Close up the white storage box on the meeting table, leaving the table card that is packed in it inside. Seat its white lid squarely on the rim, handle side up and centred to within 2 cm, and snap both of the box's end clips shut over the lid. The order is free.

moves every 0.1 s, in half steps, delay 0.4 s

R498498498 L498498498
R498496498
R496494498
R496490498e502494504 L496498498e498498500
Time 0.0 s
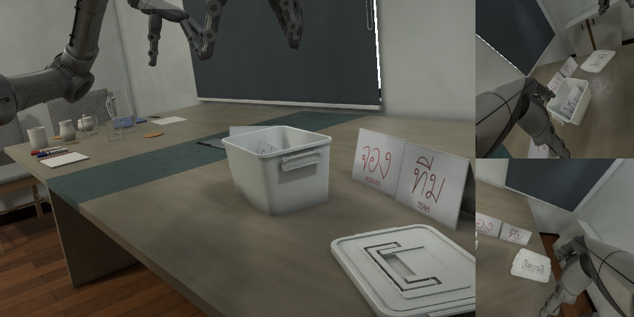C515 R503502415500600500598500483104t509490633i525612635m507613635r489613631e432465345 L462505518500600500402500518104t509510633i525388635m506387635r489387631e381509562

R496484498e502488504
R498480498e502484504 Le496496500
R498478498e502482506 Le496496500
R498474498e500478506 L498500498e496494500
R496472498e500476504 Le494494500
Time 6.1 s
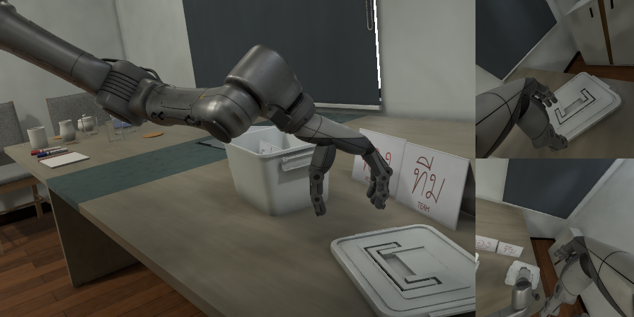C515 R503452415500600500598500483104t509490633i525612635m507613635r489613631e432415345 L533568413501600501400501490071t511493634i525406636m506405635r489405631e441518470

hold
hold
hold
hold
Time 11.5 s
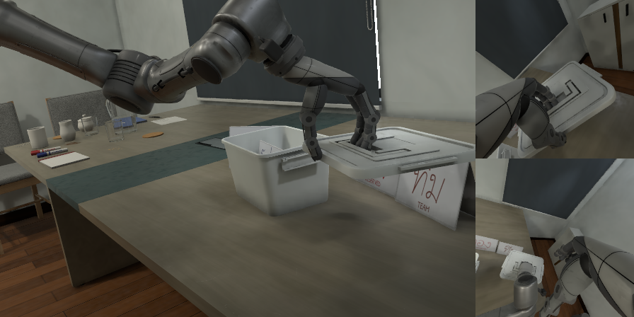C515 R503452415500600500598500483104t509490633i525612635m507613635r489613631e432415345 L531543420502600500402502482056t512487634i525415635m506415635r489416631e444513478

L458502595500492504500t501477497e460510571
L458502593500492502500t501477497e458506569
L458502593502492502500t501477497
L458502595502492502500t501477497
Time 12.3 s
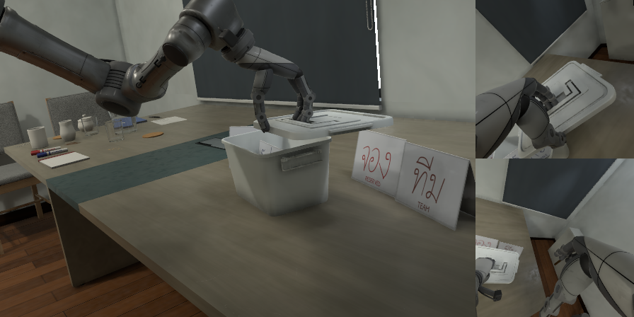C515 R503452415500600500598500483104t509490633i525612635m507613635r489613631e432415345 L515539458501600500404501472056t512487634i525415635m506415635r489416631e428517511

L460502589500492502500t501477497
L465508578500494502500t501477497
L472516562500496500500t501477497
L482522539t501477497
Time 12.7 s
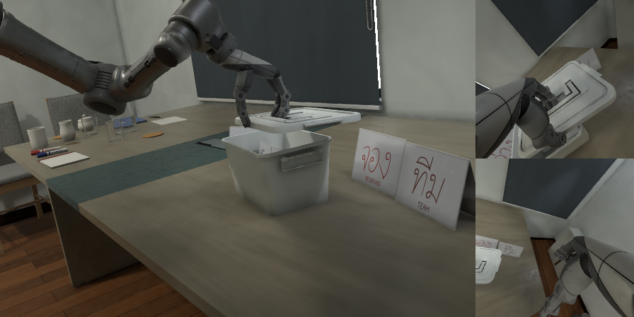C515 R503452415500600500598500483104t509490633i525612635m507613635r489613631e432415345 L506540482500600500406500466056t512487634i525415635m506415635r489416631e415517526

L489524519502498500500t501477497
L494514504t501477497
Lt501477497
L498498498t501477497
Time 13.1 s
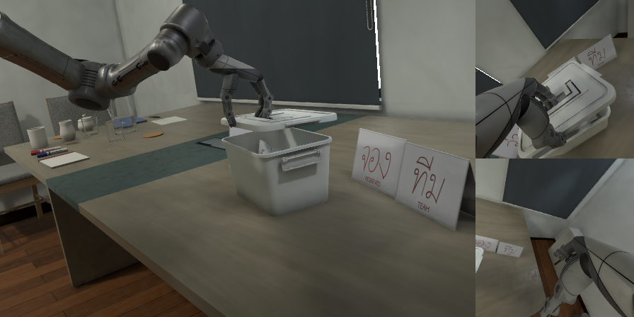C515 R503452415500600500598500483104t509490633i525612635m507613635r489613631e432415345 L499542498500600499407499463056t512487634i525415635m506415635r489416631e402515537

Lt501477497
Lt501477497
L498502500t501477497
L498506500t501477497
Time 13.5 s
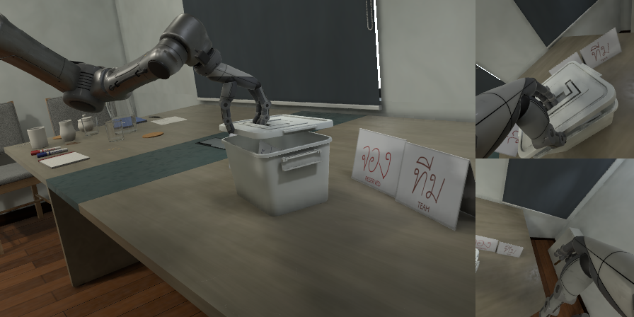C515 R503452415500600500598500483104t509490633i525612635m507613635r489613631e432415345 L497546502500600500408500461056t512487634i525415635m506415635r489416631e399516538

L496508500t501477497
L496508500t501477497
L498508500498500500500t501477497
L498508498t501477497
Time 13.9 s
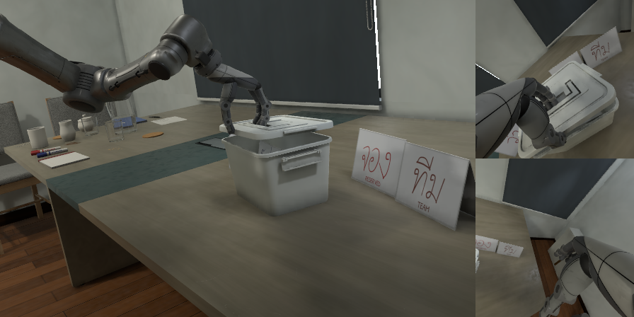C515 R503452415500600500598500483104t509490633i525612635m507613635r489613631e432415345 L497547503500600500408500461056t512487634i525415635m506415635r489416631e399516538

L498508498t501477497
L496506496t501477497
L493502492t501477497
L493498488t501477497
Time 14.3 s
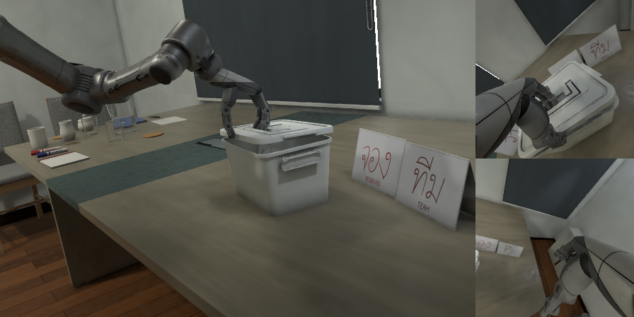C515 R503452415500600500598500483104t509490633i525612635m507613635r489613631e432415345 L497549503499600499408499461056t512487634i525415635m506415635r489416631e398517537

L493498488t501477497
L493498488502500498500t501477497
L493502492504500498500t501477497
L496506496504500498500t501477497
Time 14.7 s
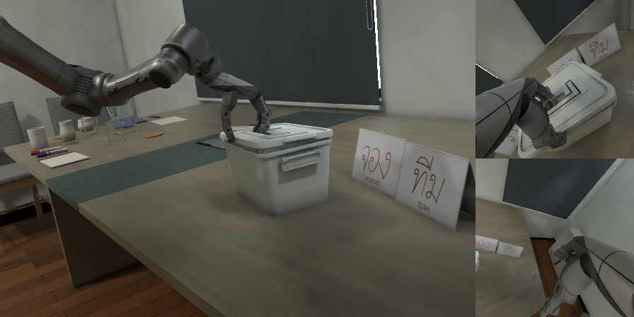C515 R503452415500600500598500483104t509490633i525612635m507613635r489613631e432415345 L497551502499600499408499461056t512487634i525415635m506415635r489416631e398518537

L496510496506500496500t501477497
L496510496506500496500t501477497
L498508496506500498500t501477497
L498506498504500498500t501477497
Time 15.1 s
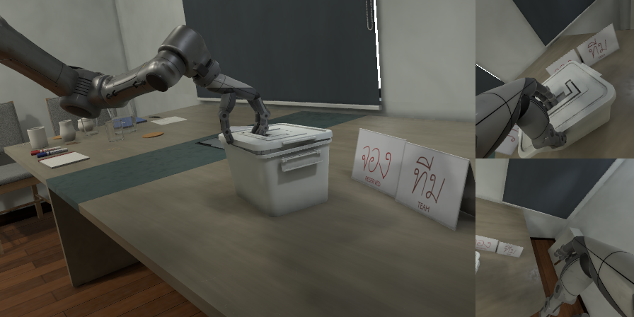C515 R503452415500600500598500483104t509490633i525612635m507613635r489613631e432415345 L496551500500600500408500461056t512487634i525415635m506414635r489416631e398519536

L498502498t501477497
Lt501477497
Lt501477497
Lt501477497
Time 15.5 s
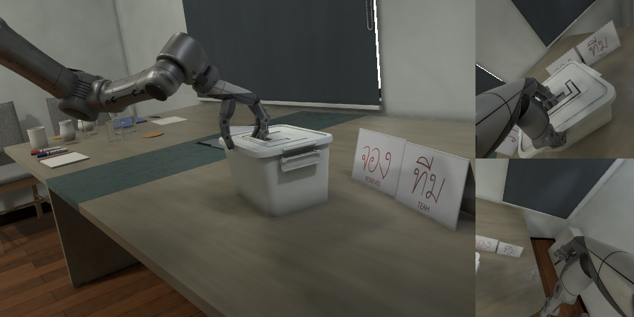C515 R503452415500600500598500483104t509490633i525612635m507613635r489613631e432415345 L496554500502600505408504461056t512487634i525415635m506414635r489416631e397520535

Lt501478497
L498498498t500489499i499506499m500503499r500501500
Lt500501500i500499500m500499500r500499500
hold
Lm500499500r500499500
Lt500501500i500499500m500499500r500499500
Lm500498500r500498500
Lt499504500i500496500m500496500r500496500
Lr500496500
Lt500501500i500497500r500496500
Lt500499500i500498500m500499500r500497500
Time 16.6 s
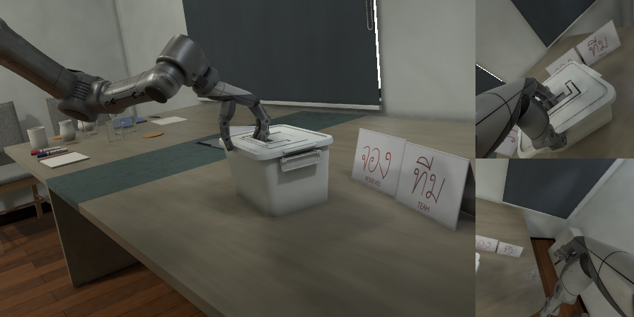C515 R503452415500600500598500483104t509490633i525612635m507613635r489613631e432415345 L496555500503600505408505461061t512490634i525413635m506413635r489415631e397521535

Lt500498500
Lt500498500r500498500
hold
hold
L494486498t500501500i500498500m500497500r500498500
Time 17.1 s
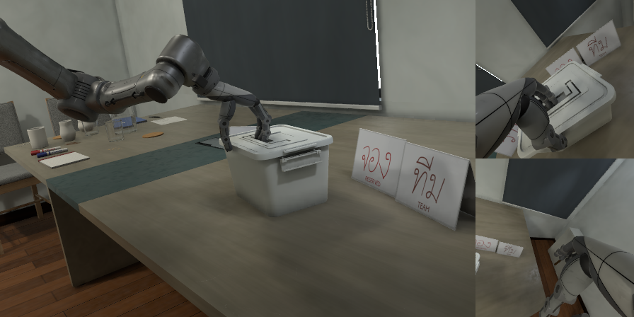C515 R503452415500600500598500483104t509490633i525612635m507613635r489613631e432415345 L496555500503600505408505461067t512492634i525409635m506409635r489410631e397521535

L492474495502500500500t499505500i500494500m500494500r500494500
L499462488506502504500t499508500i500491500m500491500r500491500e528482502
L513456477510504507500t498510500i500490500m500490500r500490500
L535466456515506511500t498511500i500490500m500489500r500490500
L556482436519508515500t498510500i500493501m500490500r500491500
L565490426521510517500i500494500
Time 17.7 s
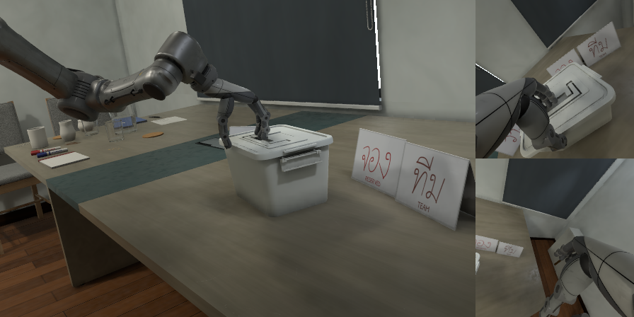C515 R503452415500600500598500483104t509490633i525612635m507613635r489613631e432415345 L495552500503600505408505462070t512492634i525406635m506406635r489405631e397520535

L565492424521510517500r500497500
L565490424521510515500
L563492426521510515500
L561500428521510515500
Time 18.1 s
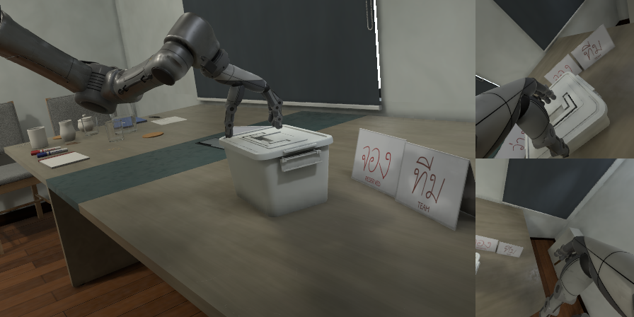C515 R503452415500600500598500483104t509490633i525612635m507613635r489613631e432415345 L501546493497599514406502465093t510504634i525394635m506394635r488394631e413516528

L556512436519508513500e566468408
L535534460513506509500
L513554487508504503500
L498560506504504502500
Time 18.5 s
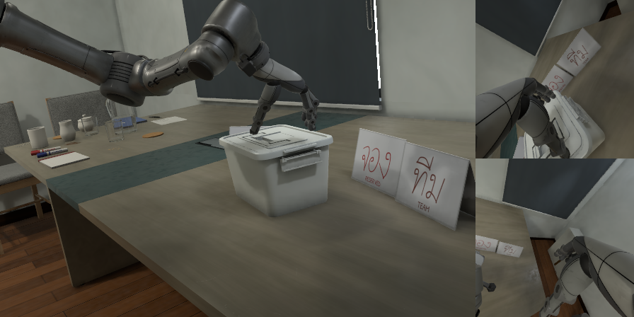C515 R503452415500600500598500483104t509490633i525612635m507613635r489613631e432415345 L516545478486594531404494472102t509508634i525390635m507390635r488390631e434512509

L491558513
L489554515
L489546515
L489536513
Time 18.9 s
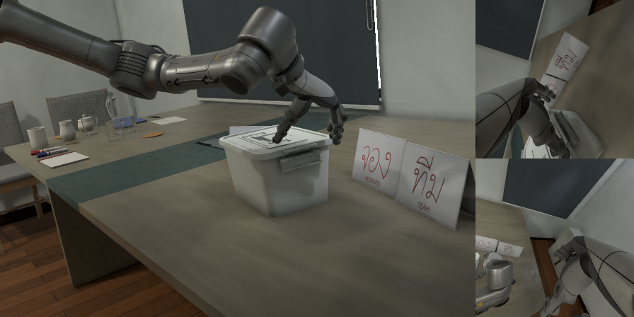C515 R503452415500600500598500483104t509490633i525612635m507613635r489613631e432415345 L526550467478587543404488475102t509508634i525390635m507390635r488390631e443509494

L491526511
L492512507502500500500
L496502502
hold
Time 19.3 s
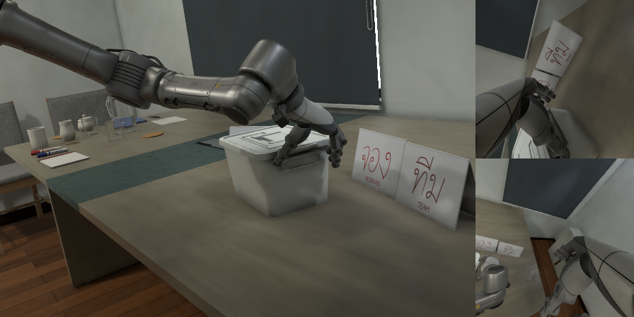C515 R503452415500600500598500483104t509490633i525612635m507613635r489613631e432415345 L525564470478587545404487477102t509508634i525390635m507390635r488390631e439513495

hold
hold
hold
L496498498t501497500i500504500m500504500r500504500
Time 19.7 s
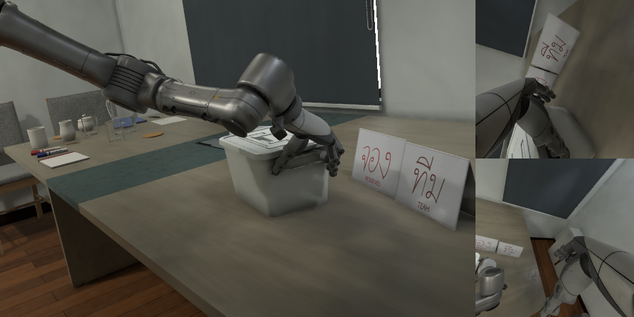C515 R503452415500600500598500483104t509490633i525612635m507613635r489613631e432415345 L524568472478586545404487477102t509508634i525390635m507390635r488390631e438515495

Lt501493500i500508500m500507500r500508500
L496496498t502491500i500510500m500510500r500506500
Lt501496500i500504500m500505500r500506500
Lt501496500i500503500m500505500r500505500
Lm500500501r500501500
Lt500493501i500503500m500501500r500502500
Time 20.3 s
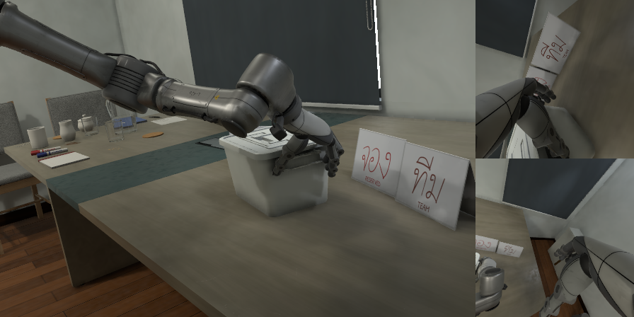C515 R503452415500600500598500483104t509490633i525612635m507613635r489613631e432415345 L523568472478586545404488477094t510504634i525395636m506393635r489394631e438515495

Lt500493501
Lt500492501i500503501m500502500
Lt500493500i500503500
Lt500494500r500503501
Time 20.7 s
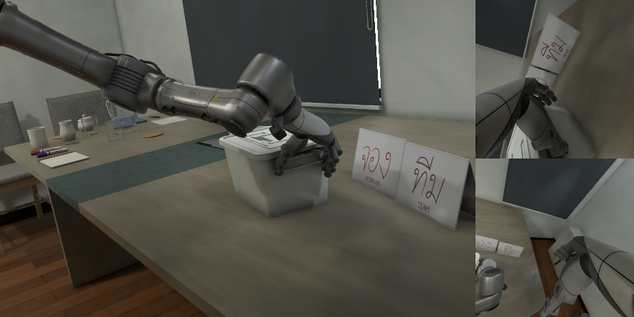C515 R503452415500600500598500483104t509490633i525612635m507613635r489613631e432415345 L523568472478586545404487477083t510500634i525401635m506400636r488397631e438515496

Lt500494500
L498498498498500498500t500495500r500503501
L499496492494500496500t500497500i500499500r501502500
L501492488488500495500t500498500i500498500r501501500
L505486482479500491500t500499500m500499499
L505478480471500488500i500498500e491500523
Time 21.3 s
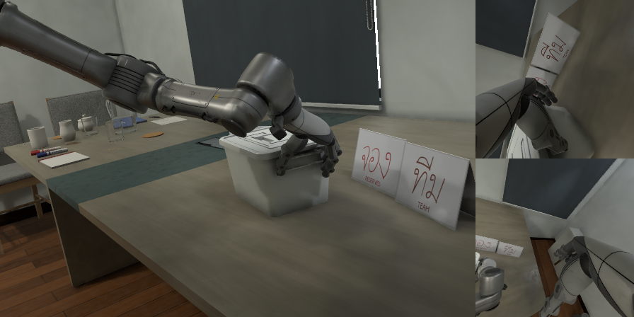C515 R503452415500600500598500483104t509490633i525612635m507613635r489613631e432415345 L523568472478586545404487477077t511496634i525405636m506401636r488395631e438515495

L503468486467500486500t499500500m500499500
L501462492465500484500
L496462500465500484500i500499500
L493464508465500484500t500498500i499500500
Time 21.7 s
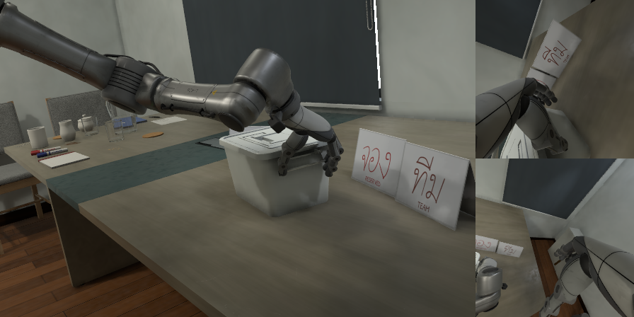C515 R503452415500600500598500483104t509490633i525612635m507613635r489613631e432415345 L525567469482591536403489478078t511497634i525404636m506401636r489394631e437516497

L491470515467500486500t500495501i500502500m500501500r500502501
L491478515473500490500t500494501
L495488508486500495500t500493500i500503500m500502499
L498496502496500498500t500494500m500502500r500501500
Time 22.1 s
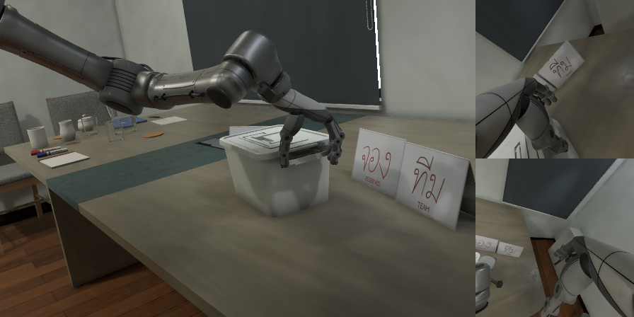C515 R503452415500600500598500483104t509490633i525612635m507613635r489613631e432415345 L526560466493599512402495480080t511498634i525402636m506400635r489394631e431517506

L498498498t500494500i500502500m500502500r500501500
Lt500496500r500501500
Lt500498500
Li500499500
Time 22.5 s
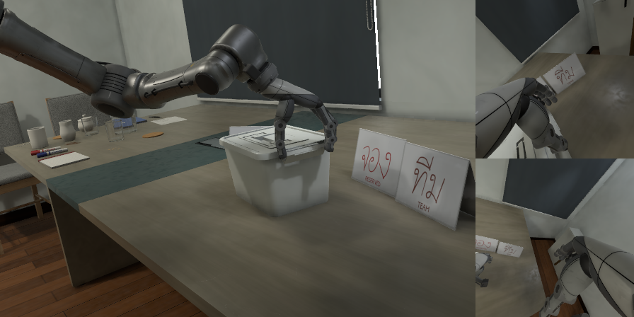C515 R503452415500600500598500483104t509490633i525612635m507613635r489613631e432415345 L525555469500600492402499481076t511495634i525404636m506401635r489393631e424519514

Lt499504500i500491498m500497499r500501500
Lt497517498i500476492m500489497r500496498
Lt495535489i500466486m500471489r500485493
Lt495538483i500463480m500464483r501475486
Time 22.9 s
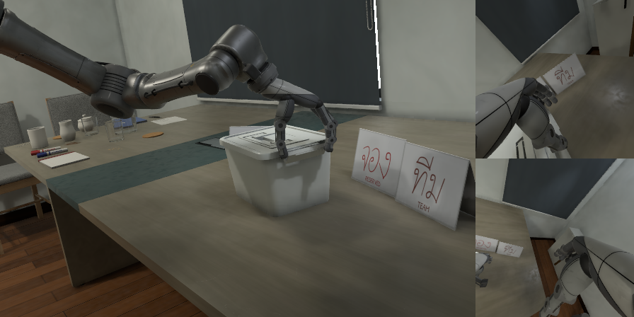C515 R503452415500600500598500483104t509490633i525612635m507613635r489613631e432415345 L525556468501600492402499481073t511494634i525406636m506403635r488391631e424519514

Lt497525486m500468482r501475484
Lt499513489i500487490m500482487r500480484
Li500495496m500491493
hold
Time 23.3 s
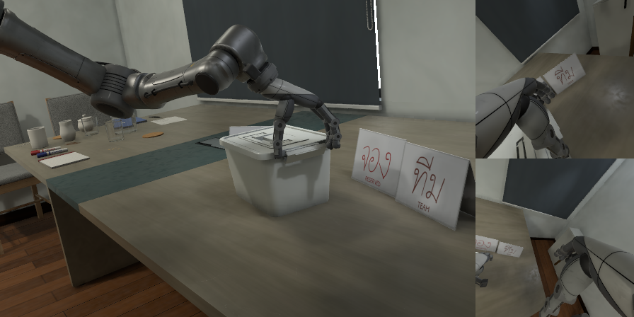C515 R503452415500600500598500483104t509490633i525612635m507613635r489613631e432415345 L525556469500600492402499481104t509511632i525383628m506391632r488386628e424519514

hold
L498480498500510500500t500499500i500502502m500502502r500501502
L498466500500520500500t500496503i500506506m500506506r500505505
L494466506502530502500t501492505i500509508m500509508r500508508
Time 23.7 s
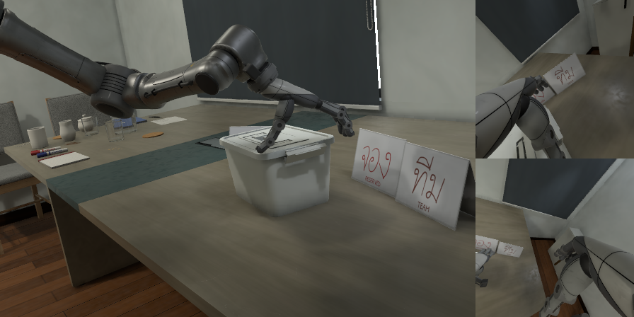C515 R503452415500600500598500483104t509490633i525612635m507613635r489613631e432415345 L525556469500600492402499481104t506538616i525358612m507359613r489358610e424519514

L491472511502540504500t501492508i500511509m500510509r500510509
L487480515502548504500t501488509i500511509m500511509r500511509
L485490519502550504500t501488507i500511509m500511509r500511509
L483494521500552504500t501491505i500504503m500503502r500506505
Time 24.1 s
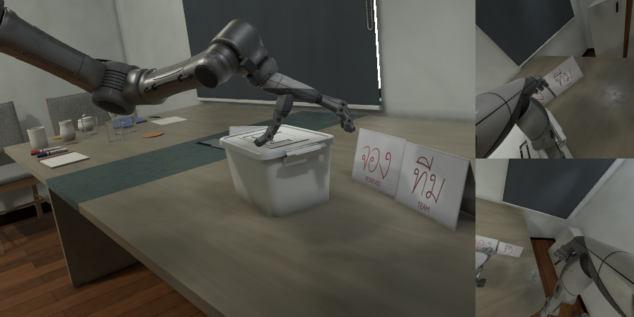C515 R503452415500600500598500483104t509490633i525612635m507613635r489613631e432415345 L525552469500600492401499488104t506538616i525360614m507359615r489359610e425516516

L483492521500552504500t499499502r500504503
L483492519502552504500t499508497i500502501m500502501
L483492519502552504500t499505497i500504503m500504503r500504502
L483492521502550504500t500498499r500503502
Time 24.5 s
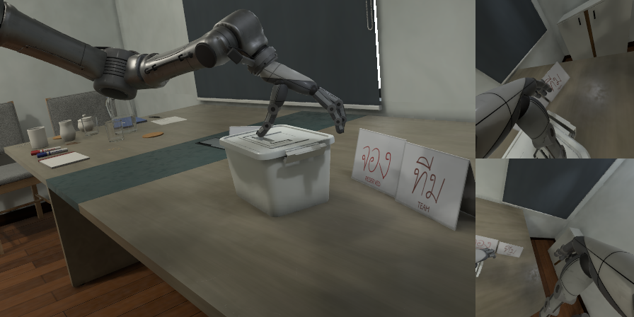C515 R503452415500600500598500483104t509490633i525612635m507613635r489613631e432415345 L522549472495600496403496522104t507525625i525373626m507373626r489372622e424508525

L483494519502550504500t501496501m500503503
L487506515502542504500t501495502m500502502
L491518511500532504500t500498501i500502501m500501500
L492530505500522504500t500494502i500504502m500501500
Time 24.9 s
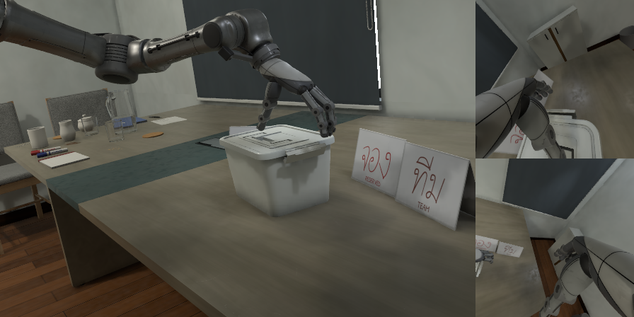C515 R503452415500600500598500483104t509490633i525612635m507613635r489613631e432415345 L519548477492600501419493559104t507527626i525377628m507375628r489376625e425500530

L496534498502512502500t500499500i500500501
L498530498502506500500t500501500i500500499
L498522498500504500500t500500499i500498499
L496510498t500499500
